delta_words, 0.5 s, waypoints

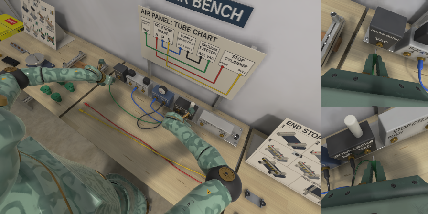R 158 736 369, 40 81 42, 72 -1 -69, 12. L -281 741 663, 25 80 55, 90 2 -43, 12. Base. Camera 811, 3 85 53, 100 -4 0

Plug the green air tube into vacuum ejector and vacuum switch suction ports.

R left 2 down 16 away 10 ccw 10 close 12 L right 4 down 12 away 2 cw 7 close 12 B500500500
